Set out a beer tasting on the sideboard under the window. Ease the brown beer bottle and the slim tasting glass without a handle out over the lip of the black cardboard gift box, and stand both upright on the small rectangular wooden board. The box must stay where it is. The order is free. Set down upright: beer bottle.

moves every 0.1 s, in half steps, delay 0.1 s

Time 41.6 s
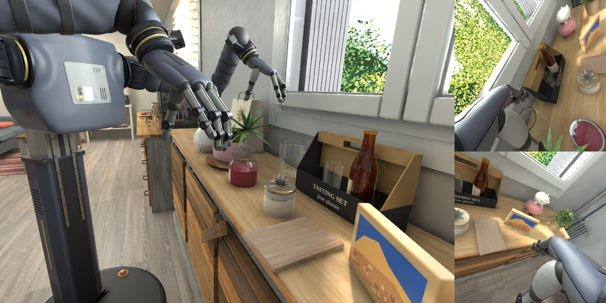C515 R486520345500600500591500458096t515488623i521606624m504606625r487607622l472604602e398482307 L531507452500600500409500542096t515512623i521394624m504394625r487393622l472396602e483504524

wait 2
Li501500500r500511501l500502501
Li502500500m501500500r500542494l502524507
Lm502500500r502564467l506554496
Li502500500r503553448l507562468
Lr502525453l504540454
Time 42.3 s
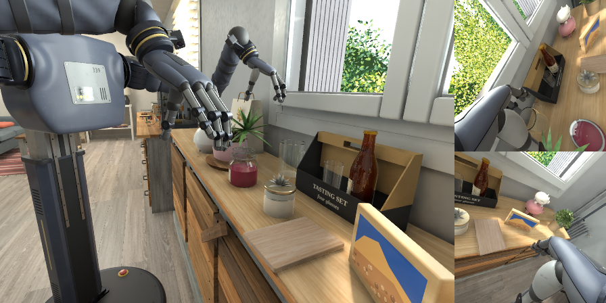C515 R486520345500600500591500458096t515488623i521606624m504606625r487607622l472604602e398482307 L531507452500600500409500542096t515512623i523395624m505394625r488435615l474421609e483504524

Lr501504475l502513464
hold
Lt500499500i500501500m500501500r500500497l501499494
R488500496 L505496490497496499500t500491501i500512501m500509500
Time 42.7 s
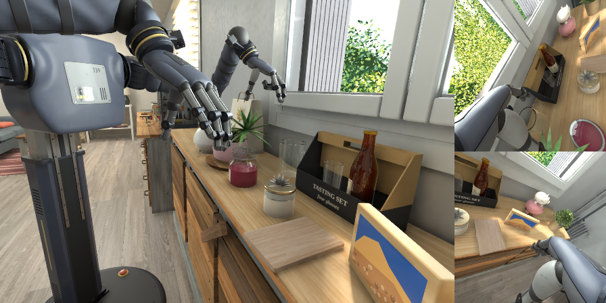C515 R486520345500600500591500458096t515488623i521606624m504606625r487607622l472604602e398482307 L531507452500600500409500542096t515512623i524395624m506394625r490460568l478461564e483504524

R468500489 L511488472495490499500t500489501i500513501m500512500
R443500479 L519480451492480495500t500492501i500507500m500512500
R419500470 L529474431489472493500t500494500i500503500m500505500
R404500465 L535468418483466491500t500495501i500502500l500500499
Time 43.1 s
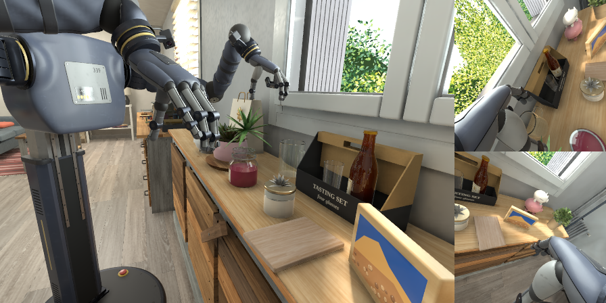C515 R479520342500600500591500458096t515488623i521606624m504606625r487607622l472604602e392482305 L534505447502600496406503534082t515502624i524407625m506405625r490460566l479461560e486504518

R398500463 L540466415480460491500t500486501i500508501m500504500r500499498l500500498
R401500464 L542468419479456489500t500495500i500502500m500502500r500500499l500500499
R405500466 L543470425478454487500t500490500i500504500m500506500r500500498l500500498
R422498472 L541474433478454487500t500506499i500497499m500499500r500500501l500500501
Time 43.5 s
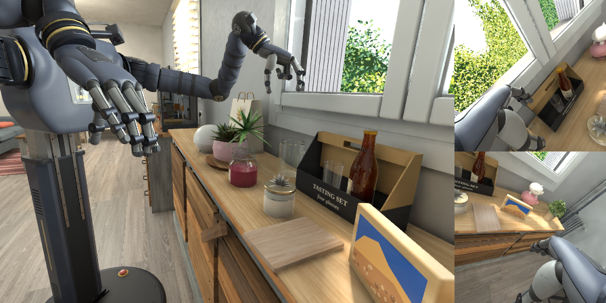C515 R458520334501600500591499458096t515488623i521606624m504606625r487607622l472604602e368484300 L543498428511598484401512505067t515492625i524412626m506409625r490460565l479461559e492501499

R445500482 L538478442478454487500i500497500
R470500490 L537484452477454488500
R491500496 L536492462478454490500
R500500500 L534500470479452489500e497488445
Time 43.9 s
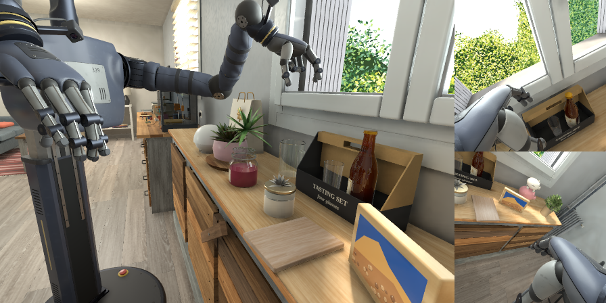C515 R445520330500600500591500458096t515488623i521606624m504606625r487607622l472604602e352485301 L552493414526593474407518468074t515497624i524408625m506408625r490460566l478461560e494499482

L528508476478452487500
L523518484477454488500
L522528489478454490500
L520538495479454489500
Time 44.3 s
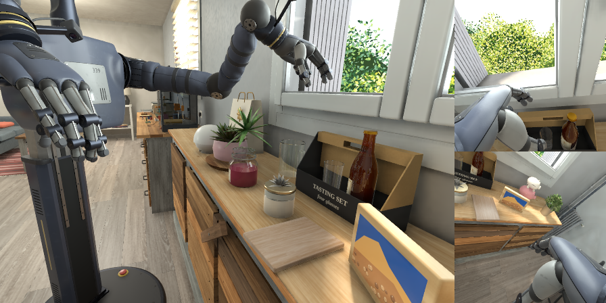C515 R445520330500600500591500458096t515488623i521606624m504606625r487607622l472604602e352485301 L559494409544585472426516434075t515498624i524408626m506408625r490460566l478461560e493498470

L516546500479454489500
R500500500 L513550502479454489500
L509554504479458489500
L506546506483466491500
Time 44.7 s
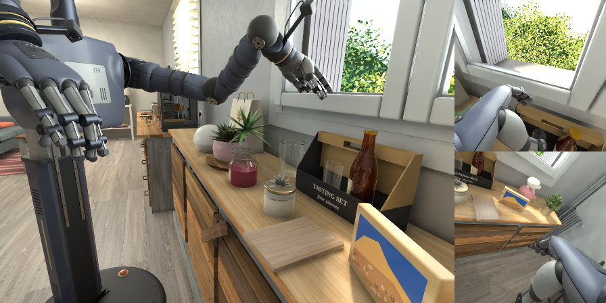C515 R445520330500600500591500458096t515488623i521606624m504606625r487607622l472604602e352485301 L564503409559577477455508411075t515498624i524408626m506408625r490460566l478461560e490503461

L503536505488474496500
L500520504493484497500
L499508503
L500502500
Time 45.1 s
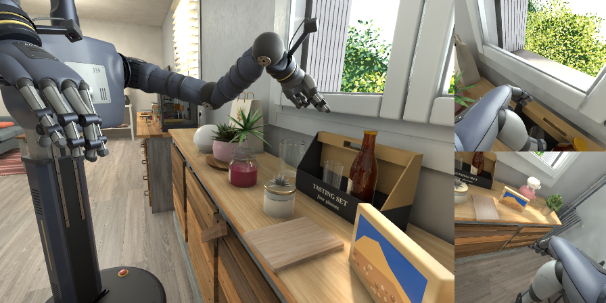C515 R445520330500600500591500458096t515488623i521606624m504606625r487607622l472604602e352485301 L565511410567572483475501403075t515498624i524408626m506408625r490460566l478461560e488507457

hold
hold
hold
Le489518486
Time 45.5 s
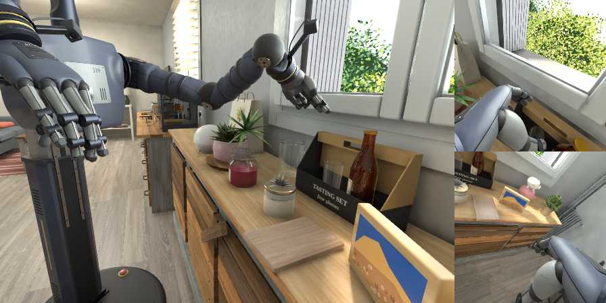C515 R445520330500600500591500458096t515488623i521606624m504606625r487607622l472604602e352485301 L565512410567572483475501403075t515498624i524408626m506408625r490460566l478461560e487507457

Le481530476
Le480528475
L500498500499500498500e479526473
Le477526470
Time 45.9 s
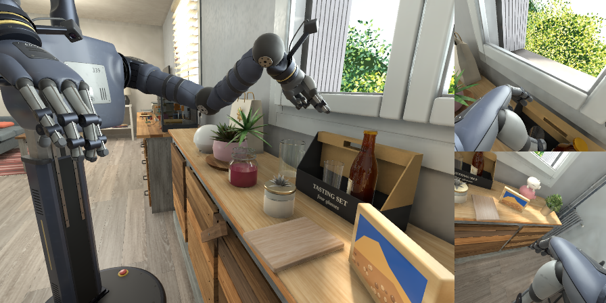C515 R445520330500600500591500458096t515488623i521606624m504606625r487607622l472604602e352485301 L565511410567572483475500403075t515498624i524408626m506408625r490460566l478461560e484511453

Le477522470
hold
Le492506491
hold
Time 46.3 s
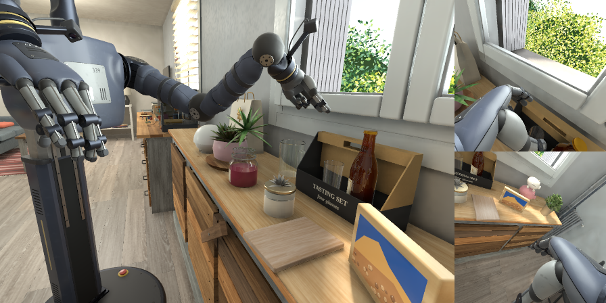C515 R445520330500600500591500458096t515488623i521606624m504606625r487607622l472604602e352485301 L565511410567572482474500403075t515498624i524408626m506408625r490460566l478461560e480516447

hold
hold
R500502500 L500502500
R500510500e500506500 L500510500e500510500
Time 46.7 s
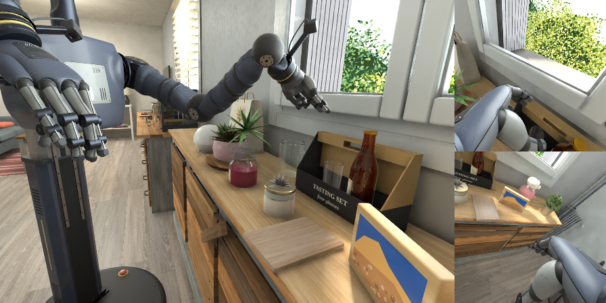C515 R445520330500600500591500458096t515488623i521606624m504606625r487607622l472604602e352485301 L565511410567572482475500403075t515498624i524408626m506408625r490460566l478461560e480516447

R500524500e498522501 L500524500e500524500
R500536500e500536500 L500538500e500538500
R500548500e500544500 L500548500e498546501
R500554500e498544501 L500552500e498548501
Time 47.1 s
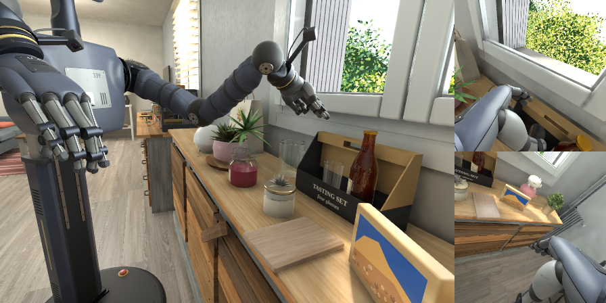C515 R445525330500600500591500458096t515488623i521606624m504606625r487607622l472604602e352489301 L565517410567572482475500403075t515498624i524408626m506408625r490460566l478461560e480521447

R498546501e498542501 L501546502e498544501
R499538503e500540500 L499540503e500540500
R501538502e500538500 L498538501e500538500
R500536500e500538500 L500536500e500536500
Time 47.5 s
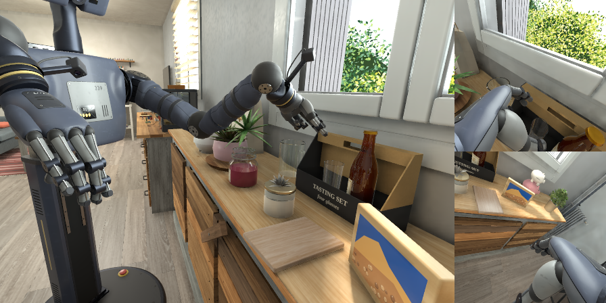C515 R445536330500600500591500458096t515488623i521606624m504606625r487607622l472604602e352499301 L565527410567572482475500403075t515498624i524408626m506408625r490460566l478461560e479531447

R500534500e500536500 L500536500e502536499
R500538500e500538500 L500538500e502538499
R500540500e500542500 L500540500e500540500
R500540500e500540500 L500538500e500538500
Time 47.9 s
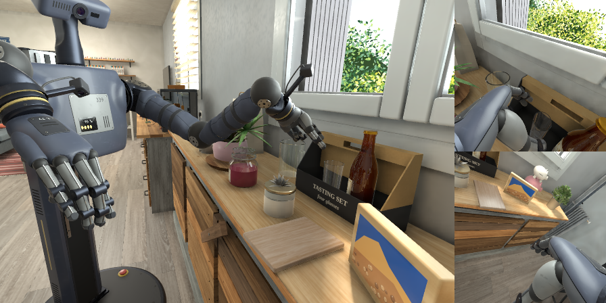C515 R445544330500600500591500458096t515488623i521606624m504606625r487607622l472604602e352507301 L565536410567572483475500403075t515498624i524408626m506408625r490460566l478461560e479540447

R500536500e500538500 L498536501e500536500
R500526500e500532500 L498528501e502530499
R498514501e502524499 L501514502e503520498
hold
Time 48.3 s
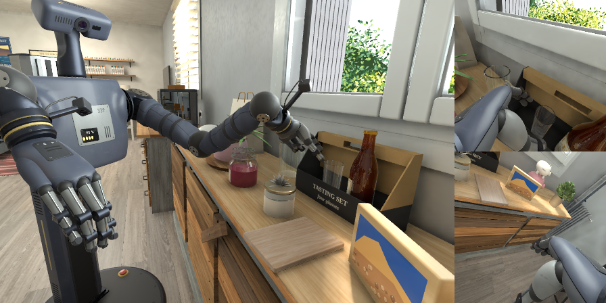C515 R445552329500600500591500458096t515488623i521606624m504606625r487607622l472604602e352515301 L565544410567572483475500403075t515498624i524408626m506408625r490460566l478461560e479548447

hold
hold
hold
L500504500
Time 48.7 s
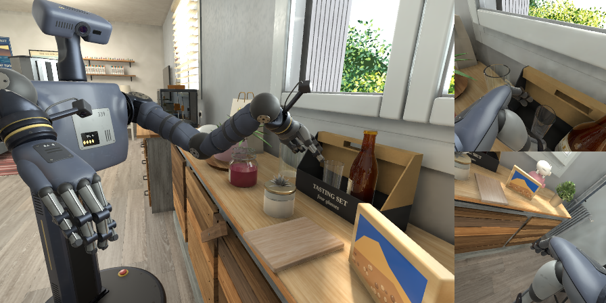C515 R444552330500600500591500458096t515488623i521606624m504606625r487607622l472604602e352517301 L565544410567572483475500403075t515498624i524408626m506408625r490460566l478461560e480548447

L509512504e505500509
L522520510e513494518
R501500502 L531528509
L534532505499500503500
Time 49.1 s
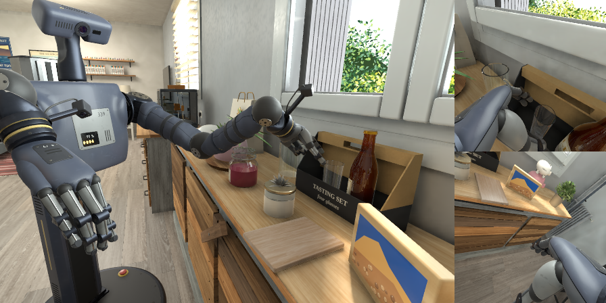C515 R444553329500600500591500458096t515488623i521606624m504606625r487607622l472604602e352517301 L567546411568572483475500403075t515498624i524408626m506408625r490460566l478461560e481548449

L531532500
L527530495500500500500
L522524494
L516518495e503486498
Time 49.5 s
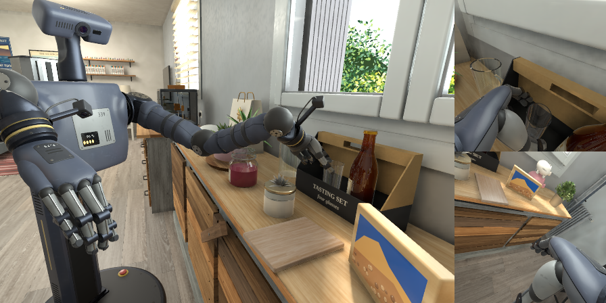C515 R445553330500600500591500458096t515488623i521606624m504606625r487607622l472604602e352517301 L574553411567572483475500403075t515498624i524408626m506408625r490460566l478461560e481545448

L510510497
hold
hold
hold
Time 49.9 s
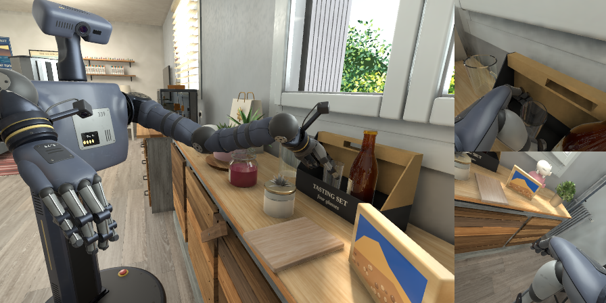C515 R445553330500600500591500458096t515488623i521606624m504606625r487607622l472604602e352517301 L577556410567572483475500403075t515498624i524408626m506408625r490460566l478461560e482543447

Lt500494500i500504500m500505500
R500500500
Lt500494500i500504500m500505500
Lt500495500i500504500m500505500
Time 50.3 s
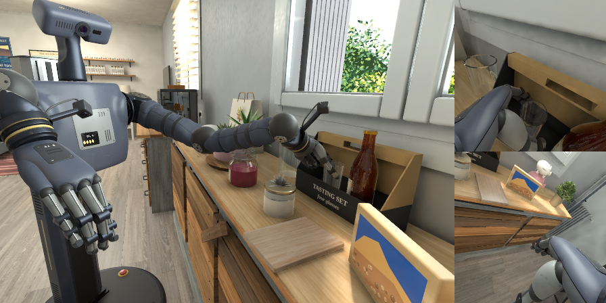C515 R445553330500600500591500458096t515488623i521606624m504606625r487607622l472604602e352517301 L577556410567572483475500403068t515494624i524411626m506412625r490460566l478461560e482543447

Lt500495500i500504500m500505500
Lt500495500i500504500m500505500
Lt500496500i500504500m501505500
Lt500496500i500504500m501505500
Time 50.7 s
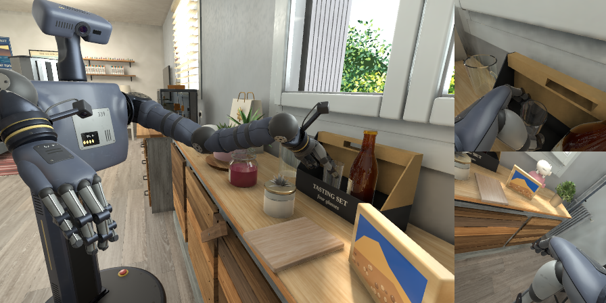C515 R445553330500600500591500458096t515488623i521606624m504606625r487607622l472604602e352517301 L577556410567572483475500403057t515488624i524415626m506417625r490460566l478461560e482543447

Lt500496500i500505500m500505500
Lt500496500i500505500m500505500
Lt500501500i500505500m499500500
Li500505500
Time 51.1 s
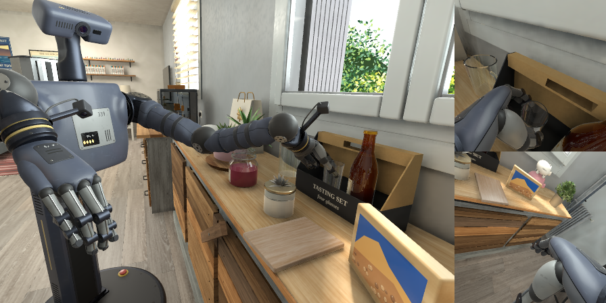C515 R445553330500600500591500458096t515488623i521606624m504606625r487607622l472604602e352517301 L577556410567572483475500403049t515485624i524421626m506422626r490460566l478461560e482543447

Lt500497500i500502500m500502500
Lt501488499i499504500m500506499r500500498l501500498
Lt501479497i499507499m500510498r500500497
Lt501479496i499509498m500510497l501500497
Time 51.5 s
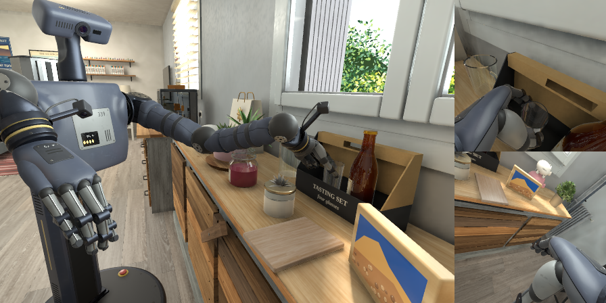C515 R445553330500600500591500458096t515488623i521606624m504606625r487607622l472604602e352517301 L577556410567572483475500403047t515485624i524423626m506423626r490460566l478461559e482543447

L498496501501500497500t501479496i499511498m500512497r500500497
L495490499501500495500r500500497l501500498
L492482498504500491500i499511498l500500498
L492474498505500485500r500500497l500500498
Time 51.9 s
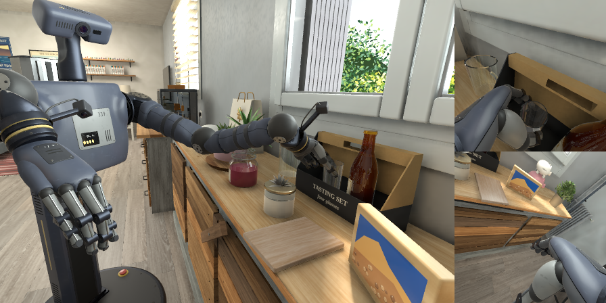C515 R445553330500600500591500458096t515488623i521606624m504606625r487607622l472604602e352517301 L576555410568571483475501403045t515483624i524423625m506423625r490460562l479460556e482544447

L492466498505500485500
L491458496505500485500t502479496r500499497l500499498
L492448498503500489500
L492442498501500495500
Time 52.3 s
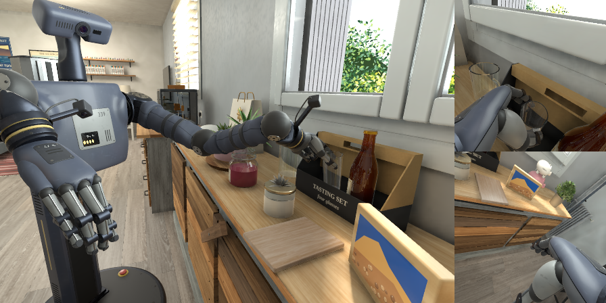C515 R445553330500600500591500458096t515488623i521606624m504606625r487607622l472604602e352517301 L575548409575564486475508403045t515483624i524424625m506423625r490460559l479460554e482546448

L492438495r500499498l500499498
L488438488501500502500
L479452473499500505500e501458483
L465474449497502507500r499499499e498458478
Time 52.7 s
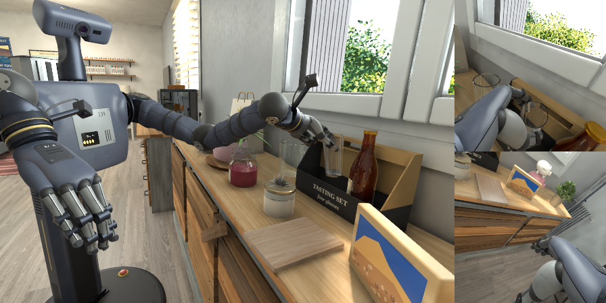C515 R445553330500600500591500458096t515488623i521606624m504606625r487607622l472604602e352517301 L573535408577563486475509403045t515483624i524424625m506423625r490459557l478459552e482540446

L459488440498508508500e495470484
L464494445500520507500e504486502
L471500452499530505500e509506518
L479502461499536505500
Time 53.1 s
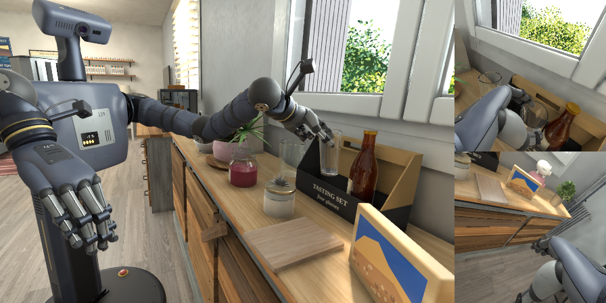C515 R445553329500600500591500458096t515488623i521606624m504606625r487607622l472604602e352517301 L565531396572566480468506406045t515483624i524424625m506423625r490458556l478458551e483533444

L481502465500536504500
L481500465501536502500
L481500465501536502500
L482500466500536504500
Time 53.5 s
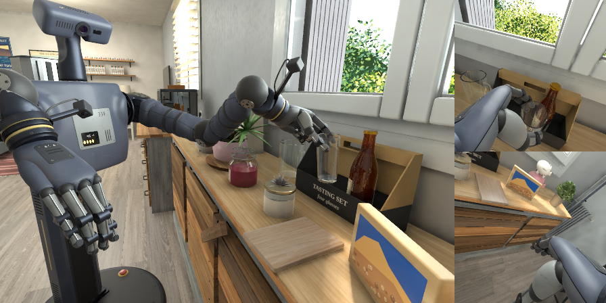C515 R445553330500600500591500458096t515488623i521606624m504606625r487607622l472604602e352517301 L560532387562569462444505418045t515483624i524424625m506423625r490458556l478458551e484538448

L484502465500536504500
L484500465499536503500
L483500464499536503500
L484500463499536503500
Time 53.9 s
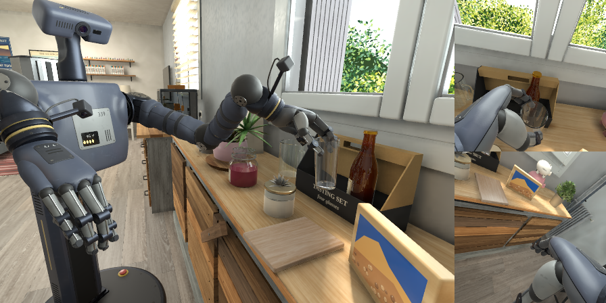C515 R445553330500600500591500458096t515488623i521606624m504606625r487607622l472604602e352517301 L556532378547570447423503436045t515483624i524424625m506423625r490458556l478458551e484541450

L484500463499536503500e505500509
L484500463499536503500
L484504463501534502500
L484512463501534502500
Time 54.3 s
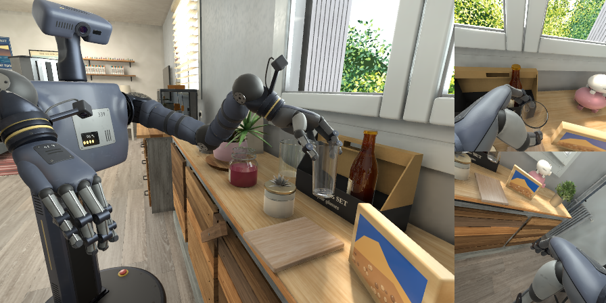C515 R445553330500600500591500458096t515488623i521606624m504606625r487607622l472604602e352517301 L552532369529571436408502460045t515483624i524424625m506423625r490458556l478458551e485542452

L488530468499530503500
L492554479499520503500
L496560489501510502500
L498548497500504500500
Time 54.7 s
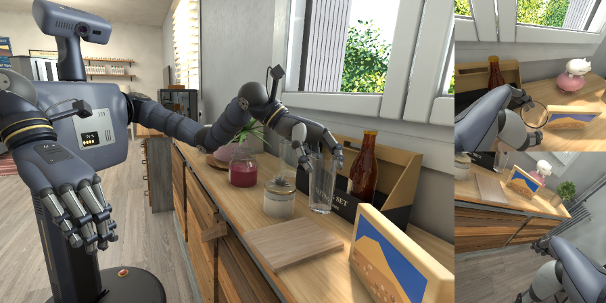C515 R445553330500600500591500458096t515488623i521606624m504606625r487607622l472604602e352517301 L548540362514572432402500480045t515483624i524424625m506423625r490458556l478458551e484545452

L498528501
L499512503
hold
L500498500
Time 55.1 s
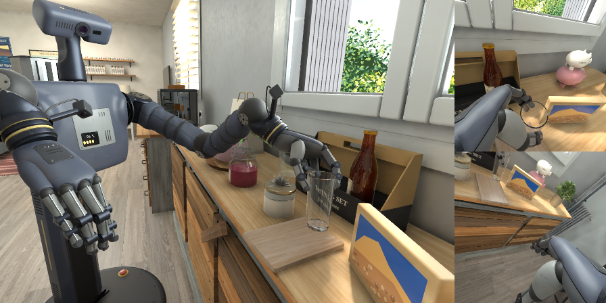C515 R445553330500600500591500458096t515488623i521606624m504606625r487607622l472604602e352517301 L548547361512572432402500482045t515483624i524424625m506423625r490458556l478458551e483550453

hold
L500504500
L498516501
L498524501
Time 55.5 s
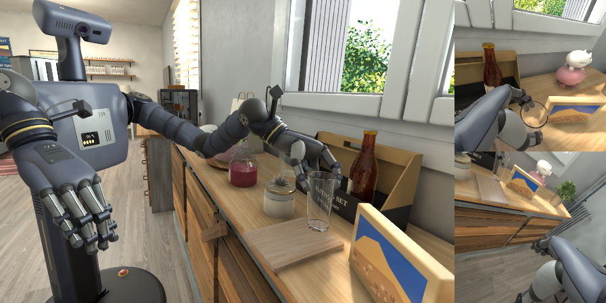C515 R445553330500600500591500458096t515488623i521606624m504606625r487607622l472604602e352517301 L548547361513572432402500482045t515483624i524424625m506423625r490458556l478458551e482550453

L500524500
L500522500e500508507
L500516500
L499508503
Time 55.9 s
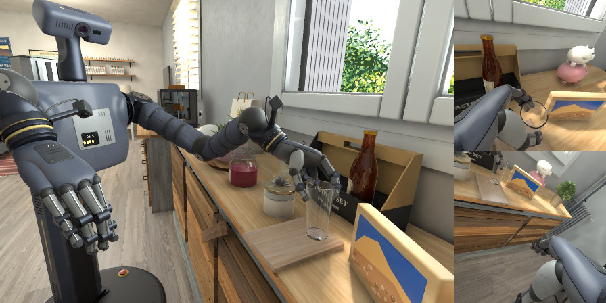C515 R445553330500600500591500458096t515488623i521606624m504606625r487607622l472604602e352517301 L548553361513572432402500482045t515483624i524424625m506423625r490458556l478458551e482552454

L498502501
hold
hold
Lt501489499i499505500m500506499
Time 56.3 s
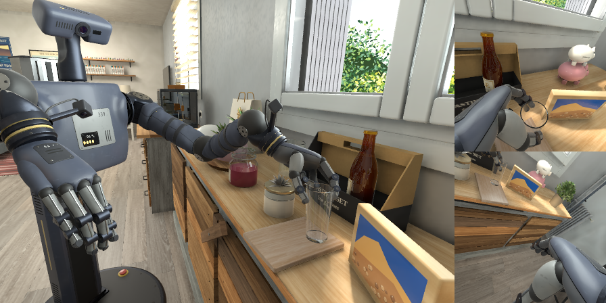C515 R445553330500600500591500458096t515488623i521606624m504606625r487607622l472604602e352517301 L548554361513572432402500482045t515483624i524424625m506423625r490458556l478458551e482553455

Lt499500500i499500500m500501500
Lt500502500i500499500m500499500
Lt500502500i500497500m500497500
Lt500503500i500496500m500496500
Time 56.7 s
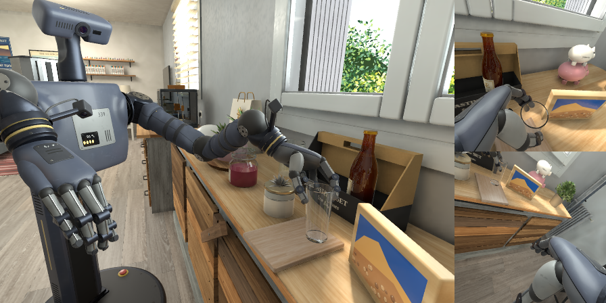C515 R445553330500600500591500458096t515488623i521606624m504606625r487607622l472604602e352517301 L548554361513572432402500482048t515485625i523423625m506422626r490458556l478458551e482553455

Lt500507500i500492500m500492500r500501502l500500501
Lt500512500i500488500m500488500r501503503l500501504
Li500490500r500501506l500501503
L500500500r500501504l501502505
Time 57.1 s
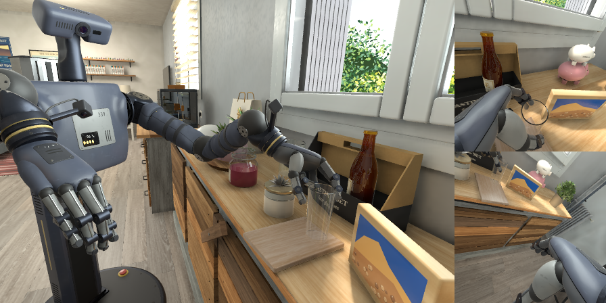C515 R445553330500600500591500458096t515488623i521606624m504606625r487607622l472604602e352517301 L548554361513572432402500482063t515492625i524414626m506414626r490459558l478459553e482553455

Lr500500503l501500503
L499490503r500500502l500500503
L499474510r500500502l500500502
L499456517500498500500r500500502
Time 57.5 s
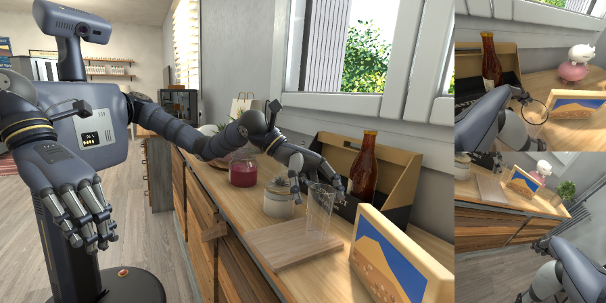C515 R445553330500600500591500458096t515488623i521606624m504606625r487607622l472604602e352517301 L548553361512572432402500482075t515498625i524408626m506408626r490460562l478460557e482553455

L498444520500496500500r500500502
L499446522496490498500r500500502l501500501
L502462520495480496500
L507474519492472495500l501501501
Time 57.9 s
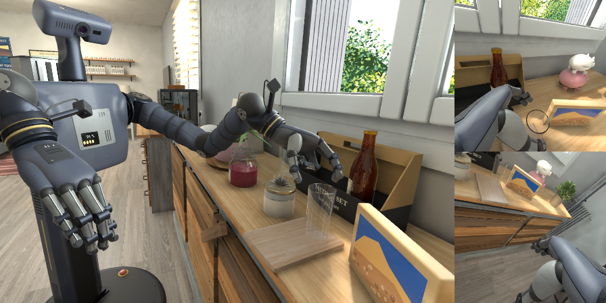C515 R445553330500600500591500458096t515488623i521606624m504606625r487607622l472604602e352517301 L548542365516571431402501478075t515498625i524408626m506408626r490460565l478460559e484550456

L514482520492470495500
L522490524492468495500e501496497
L525494527491468494500
L530498534493468492500
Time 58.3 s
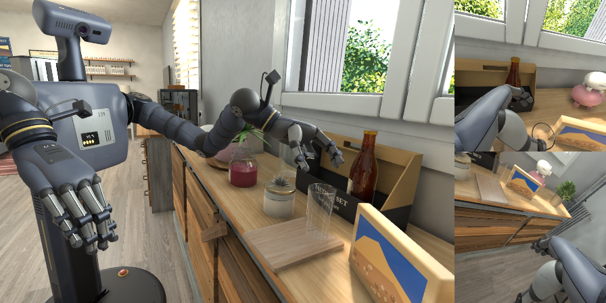C515 R445553330500600500591500458096t515488623i521606624m504606625r487607622l472604602e352517301 L551538370534566433410502457075t515498625i524408626m506408626r490460566l479461560e483549455

L532500537493468492500
L533504539491466494500
L535508539491466494500
L535512542492466495500
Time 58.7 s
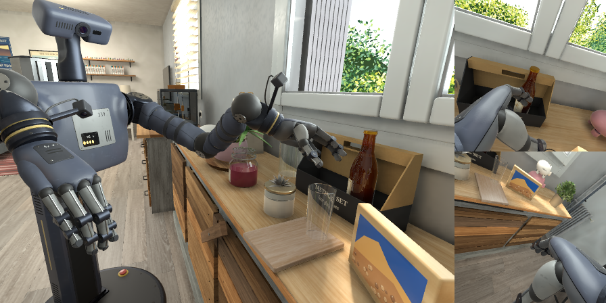C515 R445553330500600500591500458096t515488623i521606624m504606625r487607622l472604602e352517301 L559538379553560440424503435075t515498625i524408626m506408626r490460566l479461560e483550454

L534514545492466495500
L532514546491468494500
L530516545491470494500e502498503
L523514538494474494500
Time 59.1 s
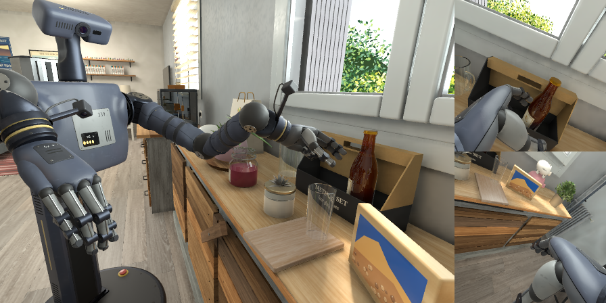C515 R445553330500600500591500458096t515488623i521606624m504606625r487607622l472604602e352517301 L567540389569554452443501418075t515498625i524408626m506408626r490460566l479461560e482550453

L515510526497482495500
L508506514499490498500
hold
hold
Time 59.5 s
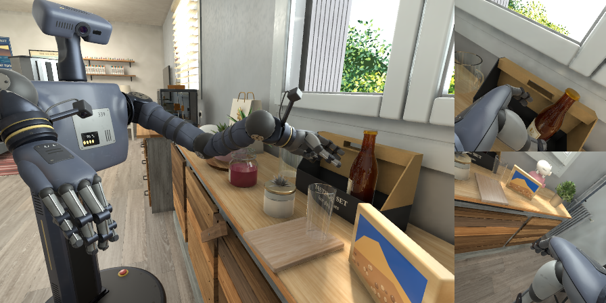C515 R445553330500600500591500458096t515488623i521606624m504606625r487607622l472604602e352517301 L571543395577550461455500411075t515498625i524408626m506408626r490460566l479461560e482550453

hold
L515508493
L529516487
L536522483
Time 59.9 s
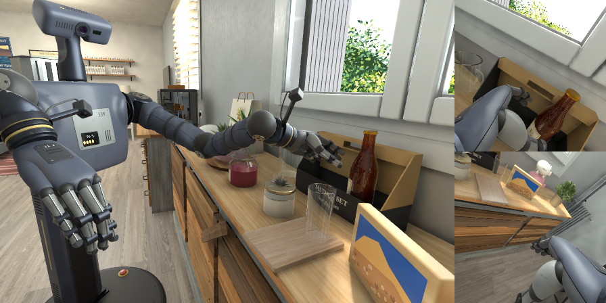C515 R445553330500600500591500458096t515488623i521606624m504606625r487607622l472604602e352517301 L573543395577550462455500411075t515498625i524408626m506408626r490460566l479461560e482549452

L537524480
L534522482e500462472
L530520484e501456474
L528516488e494458471
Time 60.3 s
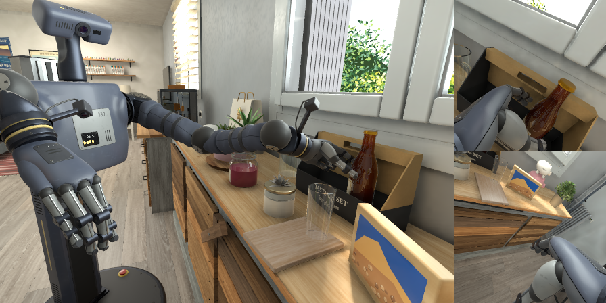C515 R445553330500600500591500458096t515488623i521606624m504606625r487607622l472604602e352517301 L581549391577550462455500411075t515498625i524408626m506408626r490460566l479461560e482542446

L520512490e492464472
L509506495
hold
hold
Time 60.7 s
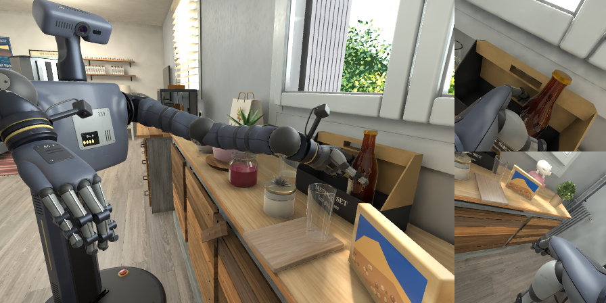C515 R445553330500600500591500458096t515488623i521606624m504606625r487607622l472604602e352517301 L585551389577550462455500411075t515498625i524408626m506408626r490460566l479461560e481535441

Lt500497500i500503500m500504500
Lt500496500i500504500m500505500
Lt500496500i500504500
Lt500496500i500504500m500505500
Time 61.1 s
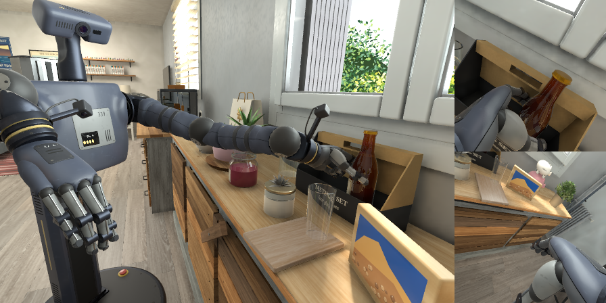C515 R445553330500600500591500458096t515488623i521606624m504606625r487607622l472604602e352517301 L585551389577550461455500411071t515496625i524411626m506411626r490460566l479461560e481535441

Lt500496500i500504500m500505500
Lt500496500i500504500m500505500
Lt500496500i500504500m500501500
Lt500496500i500505500
